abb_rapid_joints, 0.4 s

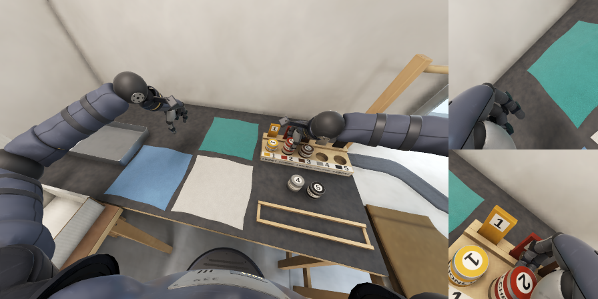R joints 106 52 -120 115 -130 60 -94, 561 -230 945, 5 1 -100, 99 -14 4, 39, tips 15 19 124, 24 73 125, 6 73 125, -10 43 55, -22 42 51. L joints 67 55 -56 113 63 -77 33, 551 215 1013, 0 0 -100, -95 32 0, 34, tips 15 -13 125, 15 -81 125, 6 -44 74, -10 -40 66, -22 -39 59. Torso joints 684. Base. Head 5 50. Camera 127 7 1391, 64 6 -77, 9 -100 0
T_ROB_R: MoveAbsJ [106.4,52.3,-119.6,114.7,-129.7,60.2,-94.2], vmax, fine, tool0;
T_ROB_R: g_MoveTo 38.7;
T_ROB_R: Set_thumb [14.9,19.0,124.3];
T_ROB_R: Set_index [23.8,72.6,125.2];
T_ROB_R: Set_middle [6.3,72.8,125.1];
T_ROB_R: Set_ring [-10.1,43.2,55.4];
T_ROB_R: Set_little [-22.0,42.2,50.8];
T_ROB_L: MoveAbsJ [66.6,54.9,-56.1,112.6,62.7,-76.8,33.1], vmax, fine, tool0;
T_ROB_L: g_MoveTo 34.2;
T_ROB_L: Set_thumb [14.6,-12.9,124.7];
T_ROB_L: Set_index [14.9,-80.6,125.2];
T_ROB_L: Set_middle [6.1,-43.6,74.1];
T_ROB_L: Set_ring [-10.0,-39.9,65.9];
T_ROB_L: Set_little [-21.7,-38.9,59.2];
Set_torso [683.7];
Set_base [0.0,0.0,0.0];
Set_head [4.9,49.9];

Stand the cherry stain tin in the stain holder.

T_ROB_R: MoveAbsJ [105.5,52.2,-119.8,114.7,-130.9,59.9,-93.4], vmax, fine, tool0;
T_ROB_R: g_MoveTo 24.0;
T_ROB_R: Set_thumb [16.1,39.0,120.3];
T_ROB_R: Set_index [22.6,62.4,123.2];
T_ROB_R: Set_middle [6.1,62.6,122.1];
T_ROB_R: Set_ring [-10.2,43.5,55.3];
T_ROB_R: Set_little [-21.6,42.2,50.7];
T_ROB_L: g_MoveTo 34.3;
T_ROB_L: Set_thumb [14.7,-13.1,124.7];
T_ROB_L: Set_index [15.0,-81.0,125.3];
T_ROB_L: Set_middle [6.1,-43.6,74.2];
T_ROB_L: Set_ring [-10.0,-39.9,66.0];
T_ROB_L: Set_little [-21.5,-38.8,59.2];
Set_head [5.0,49.9];
